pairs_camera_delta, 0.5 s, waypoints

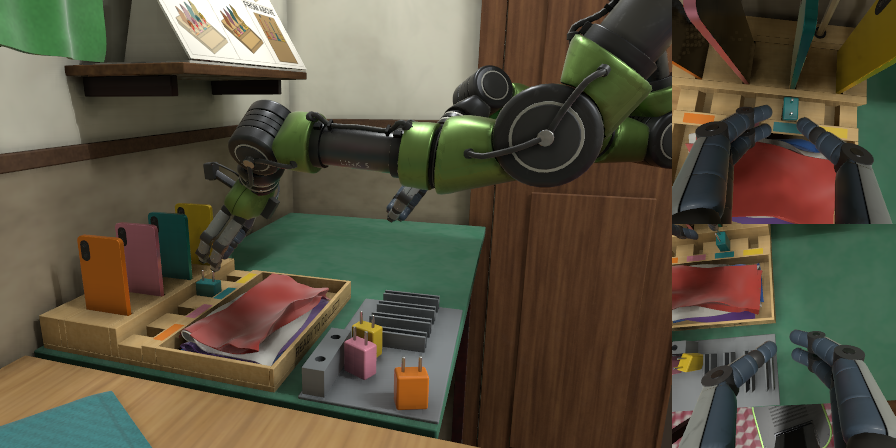R 102 -22 866, -51 77 37, 31 -23 92, 14, tips 0 -16 145, 12 15 146, -12 15 147. L -186 49 821, -50 79 35, 30 -21 93, 27, tips 0 23 146, 12 -21 147, -12 -21 147. Base. Camera 350, -1 -97 -25

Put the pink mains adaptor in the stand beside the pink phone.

R: position x=+0 y=+0 z=-1 rotation rx=+0.0 ry=+0.0 rz=+0.1 grip=+1 thumb thumb_x=+0 thumb_y=+0 thumb_z=+0 index index_x=+0 index_y=+0 index_z=+0 middle middle_x=+0 middle_y=+0 middle_z=+0 | L: position x=+151 y=+9 z=-139 rotation rx=+2.0 ry=+17.6 rz=+5.3 grip=+1 thumb thumb_x=+0 thumb_y=+0 thumb_z=+0 index index_x=+0 index_y=+1 index_z=+0 middle middle_x=+0 middle_y=-1 middle_z=+0 | base forward=+0 left=+0 turn_left=+0.0
